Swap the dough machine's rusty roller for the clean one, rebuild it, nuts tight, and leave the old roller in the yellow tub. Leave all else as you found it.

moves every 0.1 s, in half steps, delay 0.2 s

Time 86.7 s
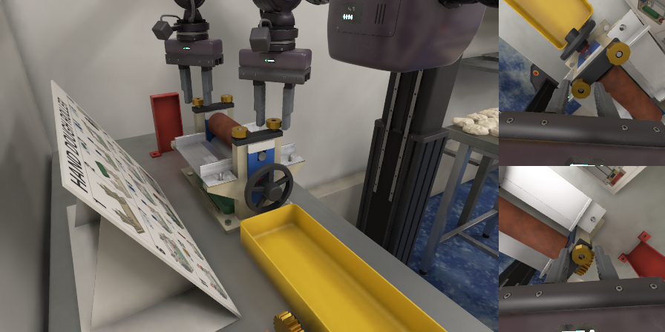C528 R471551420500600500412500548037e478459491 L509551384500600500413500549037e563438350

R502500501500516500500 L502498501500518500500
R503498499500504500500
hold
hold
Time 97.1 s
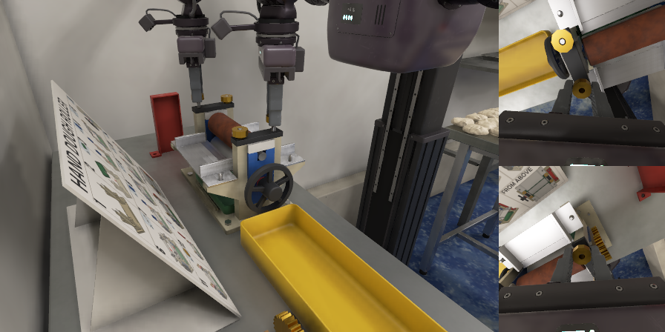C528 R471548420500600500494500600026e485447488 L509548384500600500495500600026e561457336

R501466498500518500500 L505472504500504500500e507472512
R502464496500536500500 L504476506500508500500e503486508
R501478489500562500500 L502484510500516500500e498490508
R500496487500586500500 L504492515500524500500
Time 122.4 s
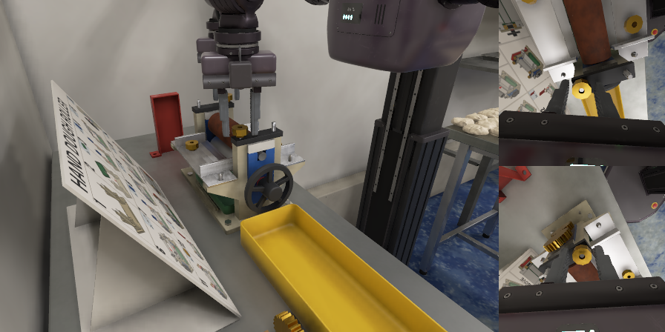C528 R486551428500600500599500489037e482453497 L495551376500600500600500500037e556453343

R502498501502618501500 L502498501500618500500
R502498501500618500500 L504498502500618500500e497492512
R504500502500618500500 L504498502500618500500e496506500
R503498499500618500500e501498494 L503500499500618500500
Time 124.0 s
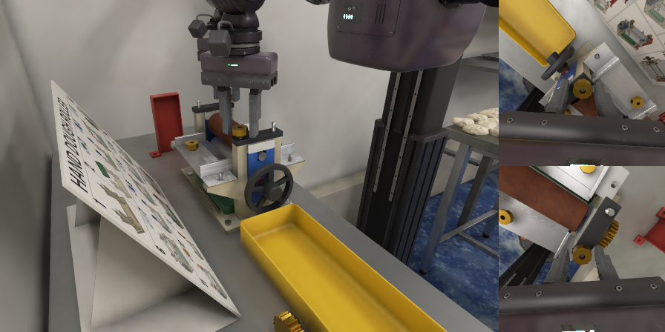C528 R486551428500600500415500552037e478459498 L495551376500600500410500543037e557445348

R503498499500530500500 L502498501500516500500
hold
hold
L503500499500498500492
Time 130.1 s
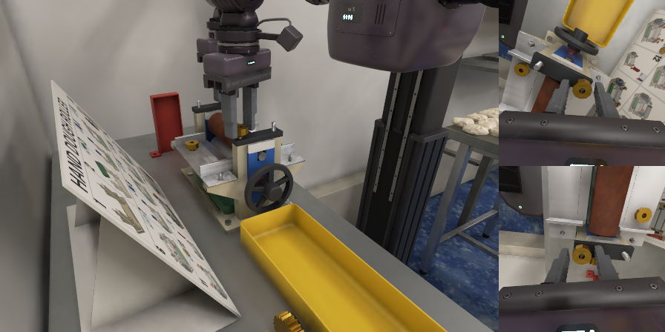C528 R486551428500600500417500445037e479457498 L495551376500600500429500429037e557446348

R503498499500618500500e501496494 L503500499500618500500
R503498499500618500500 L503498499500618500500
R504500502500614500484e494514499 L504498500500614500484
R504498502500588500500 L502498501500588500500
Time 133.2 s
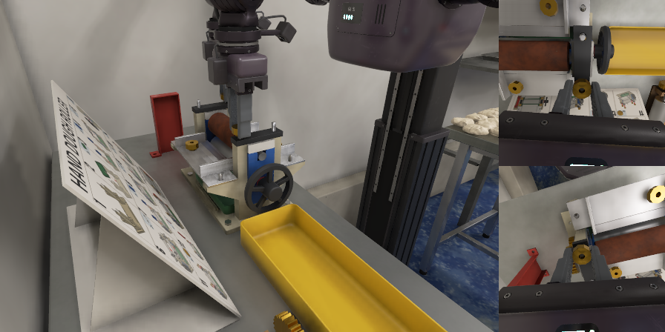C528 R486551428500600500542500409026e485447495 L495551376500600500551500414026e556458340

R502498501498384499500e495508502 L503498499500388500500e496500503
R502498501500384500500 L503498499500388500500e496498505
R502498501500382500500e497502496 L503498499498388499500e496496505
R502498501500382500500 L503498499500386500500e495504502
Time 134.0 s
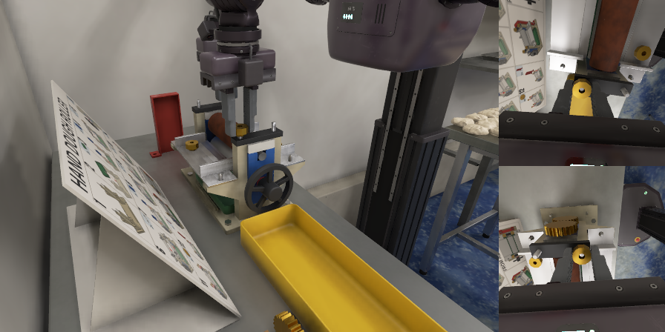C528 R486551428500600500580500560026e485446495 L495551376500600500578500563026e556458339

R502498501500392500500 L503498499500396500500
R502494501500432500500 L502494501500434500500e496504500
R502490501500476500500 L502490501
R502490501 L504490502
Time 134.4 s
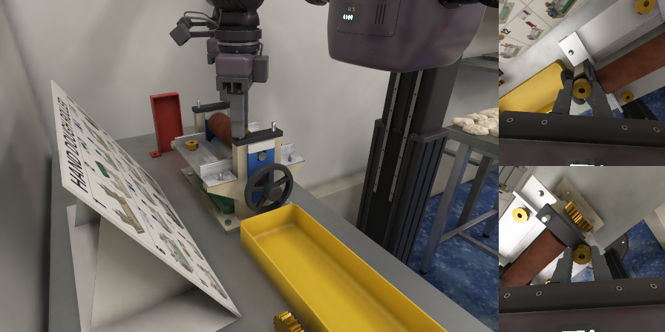C528 R486551428500600500507500600026e487444494 L495551376500600500506500600026e556459339

L504494502500500500500
hold
hold
R503492499 L502492501
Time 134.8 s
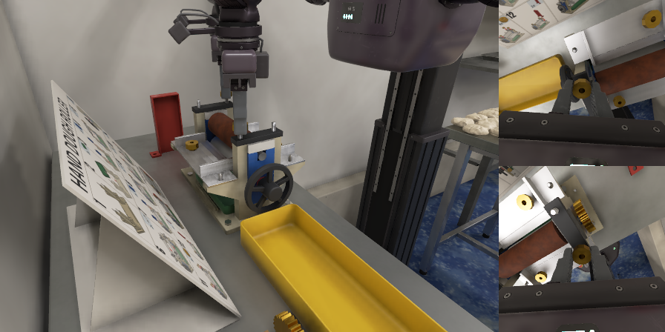C528 R486549428500600500496500600026e488443495 L495549376500600500496500600026e556458339

R503484499 L502484501e501488507
R504476502 L502476501e504480511
R504470502500502500500 L504472502e504478511
R506464501500516500500 L503474504500504500500e503478512
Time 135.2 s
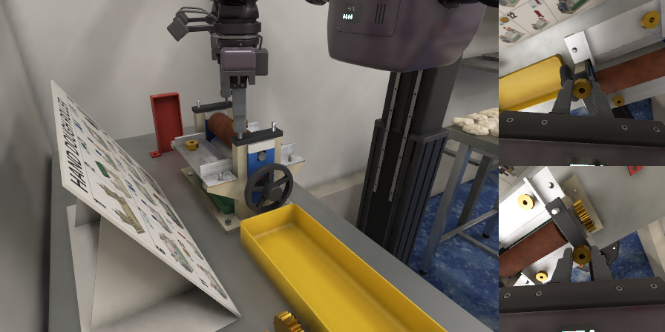C528 R486548428501600500496500600026e488442495 L495548376500600500496500600026e556457340

R508464497500536500500 L498478504500508500500e499480515
R511478496500564500500 L492486503500514500500e492488516
R513494495500588500500 L489496506500520500500e488494516
R516506494500598500500 L486504507500528500500
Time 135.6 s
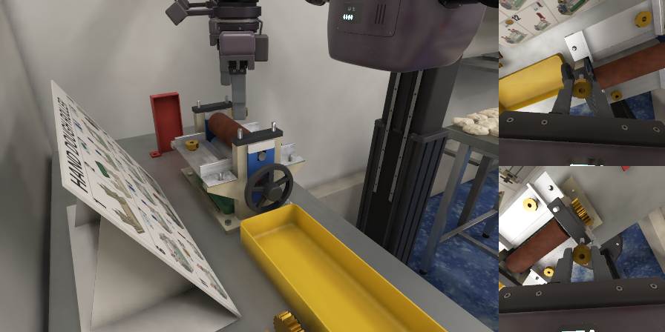C528 R486541428500600500510500600026e490440498 L494543376500600500499500600026e558452342

R517510492500602500500 L485508508500534500500
R516510494500604500500 L484514510499540502500
R515510496500606500500e485516489 L482520509499544502500
R515510496500606500500e488516488 L482522509500546500500
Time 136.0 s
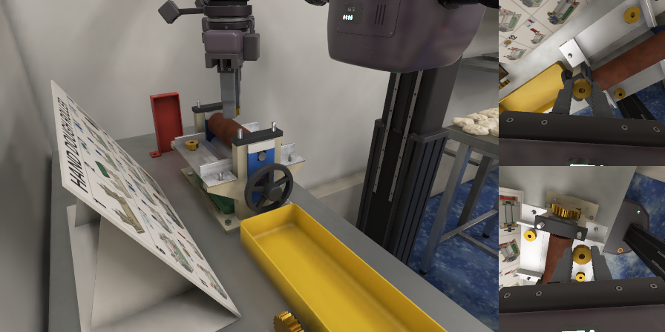C528 R489541426500600500573500568026e487444497 L491543378501600500519500598026e555451345

R516508494500604500500e485520489 L481522511500548500500
R515510496500604500500e485522489 L484524510500548500500
R513508495500604500500e487520490 L482526509500548500500
R513508495500606500500e488520488 L481530509499548502500
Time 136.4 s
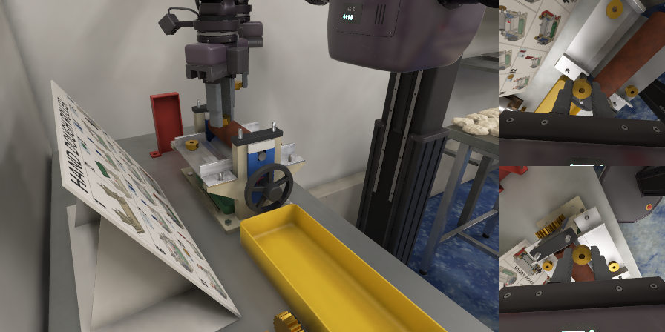C528 R492544425500600500600500495026e484448495 L486548380500600500552500585026e550452350

R513510495500606500500e488520488 L480534510499546502500
R516510494500604500500e489520486 L484536510500538500500
R516508494500604500500e489520486 L488536507500528500500
R516508494500604500500e492514485 L491530505501518503500e482526505
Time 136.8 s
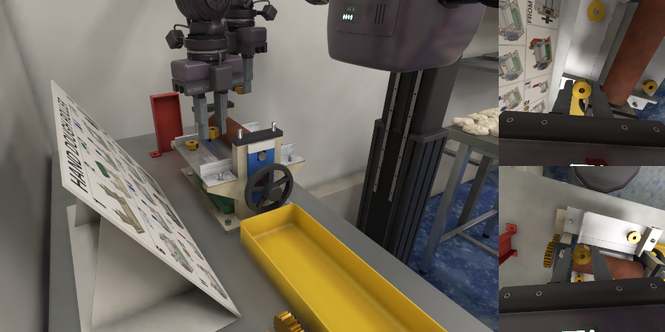C528 R494546424500600500566499425026e481452493 L482555382500600499579500561026e545453355

R515510496500606500500e501500485 L499528502502508501500
R516512494500606500500e501500485 L502528501500502500500
R517514492500604500500 L503528499
R518526495500604500500 L502524501
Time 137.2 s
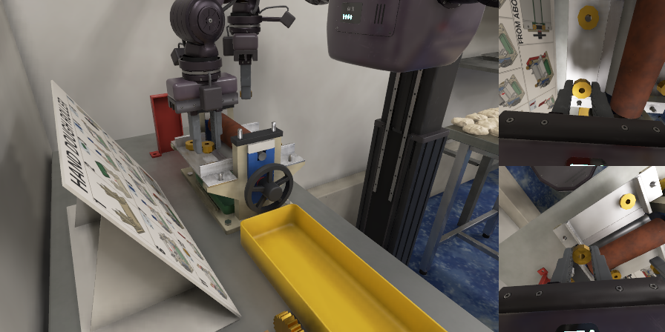C528 R497549423500600500493500400026e480454491 L479563383500600500588500548026e542458356

R516540494500598500500 L502518501
R513554495501574498500 L503512499
R509562495500548500500e488536474 L504508500500500500516
R505554498500524500500
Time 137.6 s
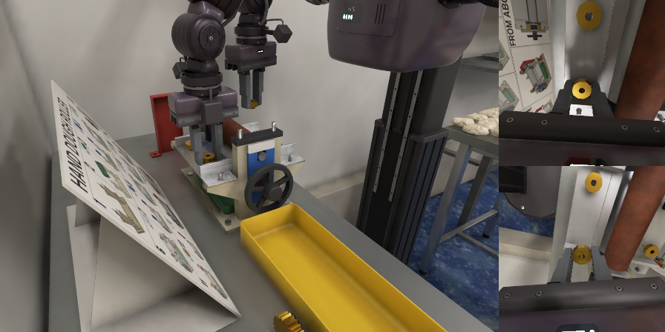C528 R500555422500600500425500434026e478460487 L479569383500600500588500548026e540461356

R504536500 L503500499
R504524502
R504518502
R502512501 L504500502
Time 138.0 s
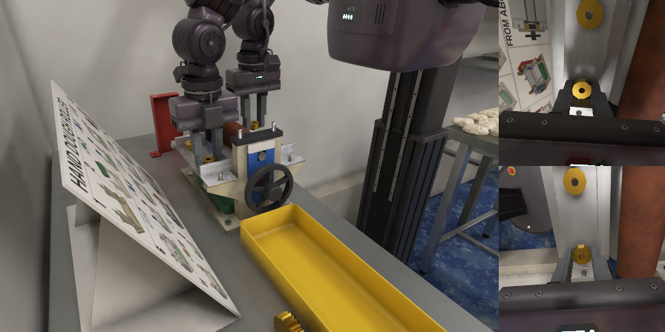C528 R501566421501600500412501452026e475467483 L479570383500600500588500548026e540462356

R503506499499500502516
R503502499
hold
R502500501
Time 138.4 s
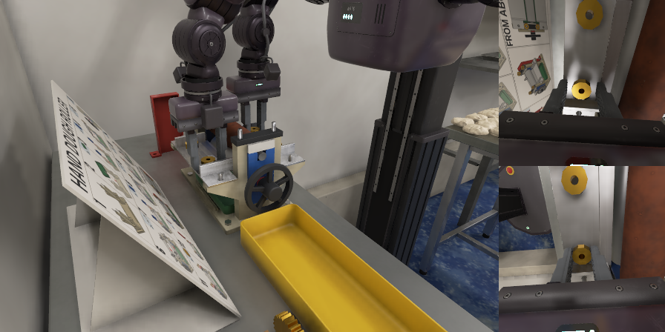C528 R501570421500600500412500452026e475469482 L479570383500600500588500548042e540462356

hold
hold
hold
hold
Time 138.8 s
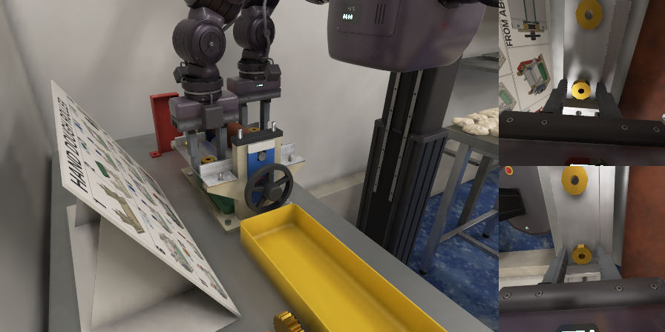C528 R501570421500600500412500452042e475469482 L479570383500600500588500548042e540462356

hold
R503488499 L502488501
R503478499 L502478501
R502470501 L503468499
R504464502 L504462500
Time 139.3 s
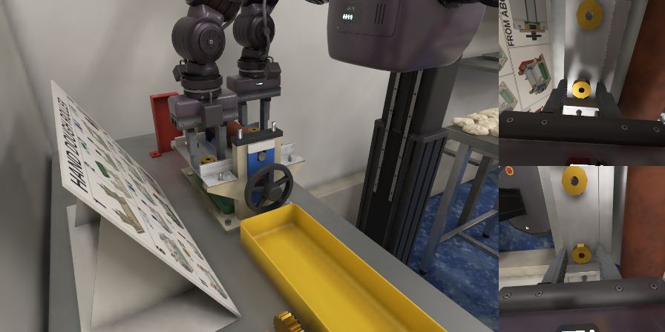C528 R501568421500600500412500452042e475468482 L479568383500600500588500548042e540462356

R504456502 L502456501
R500452500500498500500e510472511 L504452500500502500500
R490446502500482500500e512466517 L512440499500514500500
R479444503500462500500e517458521 L521434499500530500500
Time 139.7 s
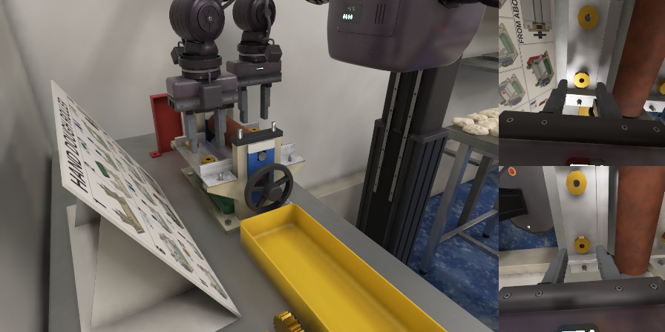C528 R501560421500600500412500452042e476465485 L479560383500600500588500548042e542458356

R469454505500438500500e517460519 L533440496500554500500e537448502
R462466506500420500500e516470518 L545456494500578500500e539450501
R460474505500412500500e513478515 L546472495500590500500e538458500
R460480505500410500500e511482510 L545484494501592498500e532478488
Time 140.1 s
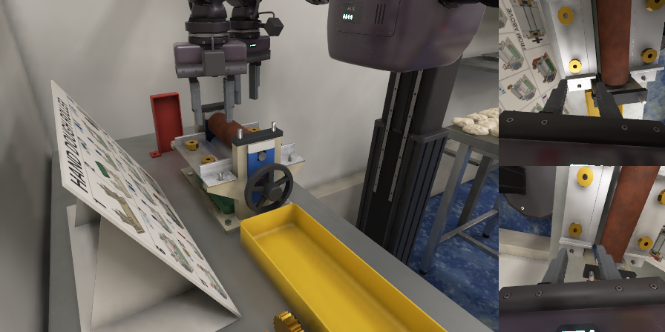C528 R495549422500600499435500424042e479456490 L484547383500600500598500518042e549448356

R460482505500408500500e510482507 L545488494501594498500e529484485
R460484505499410502500e510482507 L545490493500594500500e527490480
R463486504499416502500 L545492493500588500500e528490482
R466488506499426502500 L544498496500578500500e524496482
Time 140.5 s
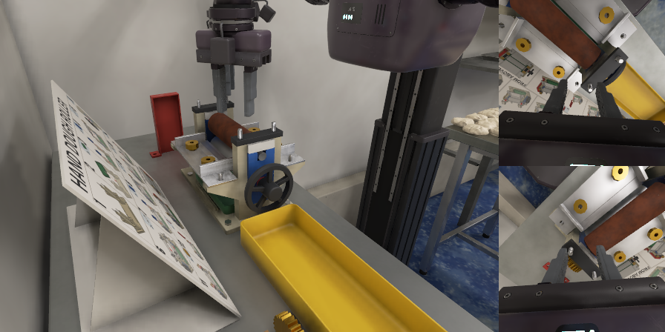C528 R486545423501600500498500400042e482451493 L494544381500600500586500450042e557441354

R475500506499446502500 L532508497500556500500e511508481
R485512504500468500500 L521516497500532500500e499514484
R491512500502486501500 L512514499500514500500
L504504500500504500500
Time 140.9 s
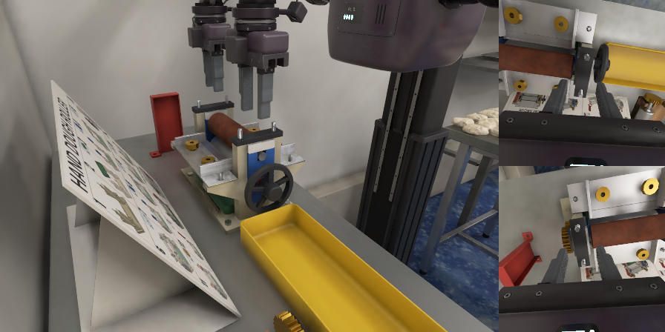C528 R479544424500600499545499410042e484448495 L502544380500600500551500414042e563440349

R504500502
hold
hold
hold
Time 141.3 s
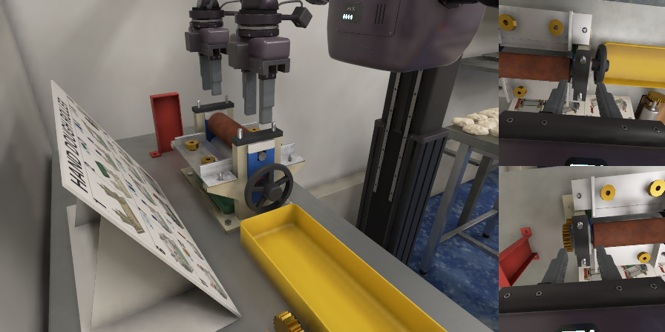C528 R478546424500600500548500412042e484448494 L502546380500600500548500412042e563441348

R503512499 L500512500
R503526499 L500526500
R503534499498500499500 L500534500
R502532501 L502532501e481526493
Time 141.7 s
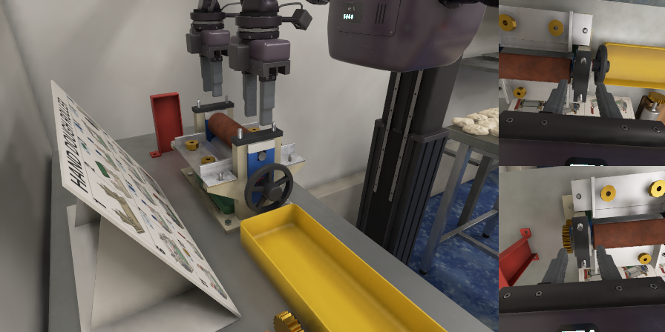C528 R478548424500600500548500412042e483449494 L502548380500600500548500412042e562441348

R504524502500500500500 L504524502e485526489
R504516502500500500474 L504514502500500500474e489522490
R503508499 L503506499e492514494
L503502499
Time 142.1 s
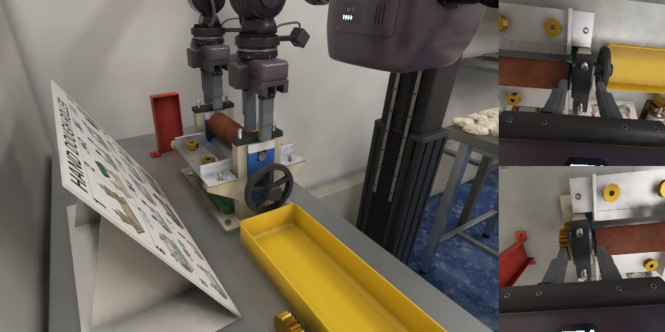C528 R478554424500600500548499412042e481452493 L502554380500600500548500412042e559446346

R502500501
L502500501
hold
hold
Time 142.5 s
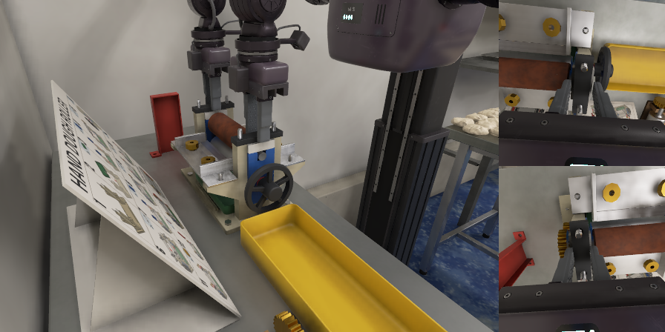C528 R478555424501600499548499412023e481453492 L502555380500600500548500412025e558447345

R502500501500500500490
hold
L502500501500500500490
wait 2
R502484501 L504484502
R502468501 L504468502
R504452500 L502454501
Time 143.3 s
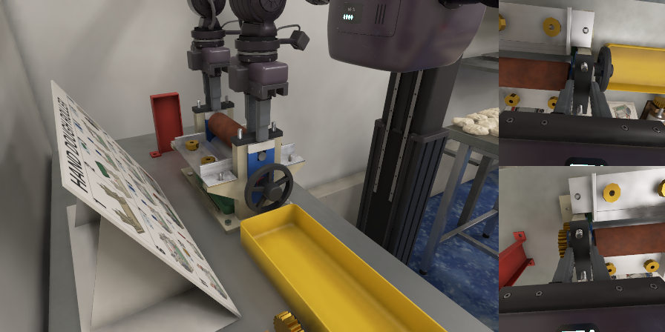C528 R478555424501600500548499412023e481453492 L502554380500600500548500412023e558447345

R505446503 L504446500
R505454513500508500500 L514456493500494500500
R506472525502518501500 L526476483500484500500
R505500540502536501500e502504534 L540506470500472500500
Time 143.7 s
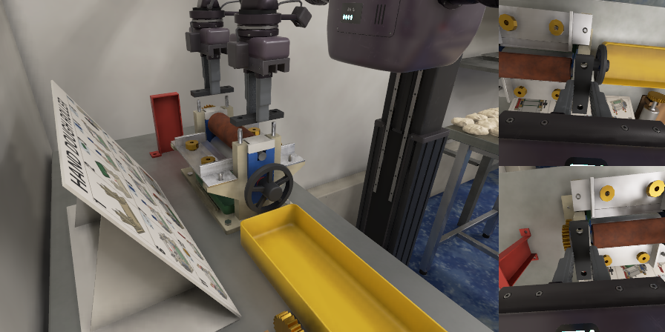C528 R478545424501600499547499412023e483449495 L503544380500600500548500412023e562443346

R507522556500554500500e496520547 L553534458500460500500
R509538566500566500500e493532557 L562552454500452500500
R512546570500574500500e493538557 L563558455500446500500e535558439
R513550570500580500500e495542557 L566562454498442499500e540578433
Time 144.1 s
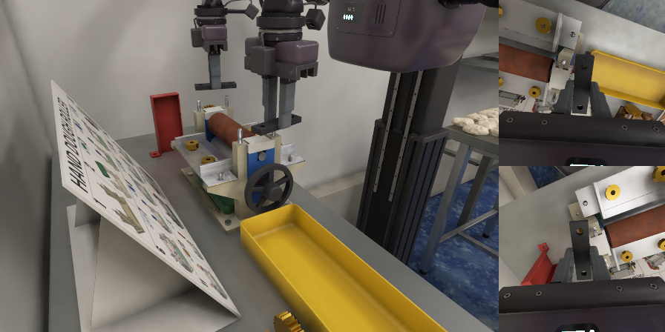C528 R479546434500600499516499401023e484450504 L512548372500600500568500427023e570445339

R512552570500580500500e500544557 L565560451498442499500e546570444
R511554567503576499500e502544552 L564560453500440500500e551558458
R510556564503572499500e504544548 L563560455500440500500e556564460
R510562560500564500500e504556548 L564560453500440500500e564568468
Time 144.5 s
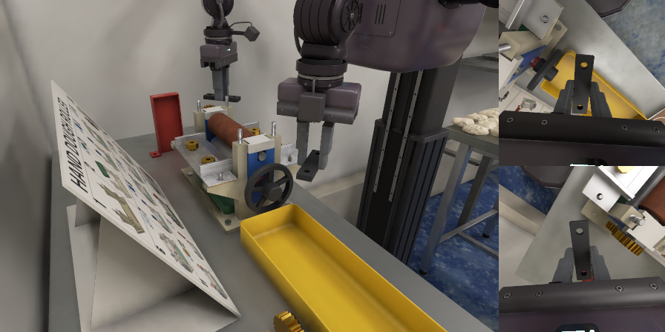C528 R481558450500600499458499409023e483460518 L525562362500600500593500463023e580459326

R510568553500556500500e505566546 L562560452498440499500e572570470
R507572545502544501500e504568539 L562560452498442499500e572566479
R504576537502534501500e505564527 L562560454500446500500e575562487
R504578529500524500500e503556517 L562560454500450500500e577558496
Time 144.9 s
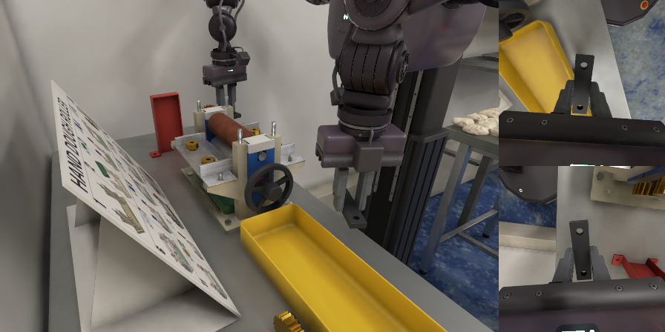C528 R483572462501600500421500438023e485472529 L539575352500600500600500509023e595474318

R504574520499514502500e500552509 L560560457498456499500e572550503
R503564512499508502500e497542501 L546554468497470501500e547534504
R504550506500504500500e497532496 L527548480499484502500e523522502
R501534503 L511534492500492500500e502514501
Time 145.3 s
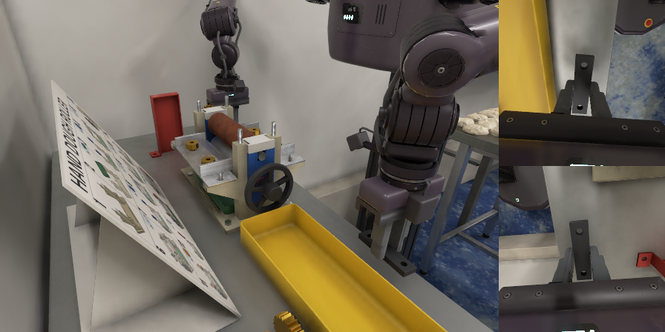C528 R484589468500600500413500452023e486485534 L552589342501600500590499544023e612487317

R500520500 L503520499
R502510501 L499510502
R502506501499500502518 L502506501500502500518
R502504501 L504504502
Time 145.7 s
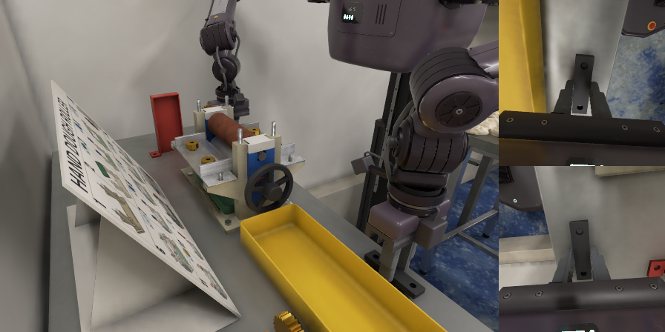C528 R484596468501600500412501452023e485490532 L554596340500600500587500548023e615490317

R502502501500500500500
L501500503
hold
hold
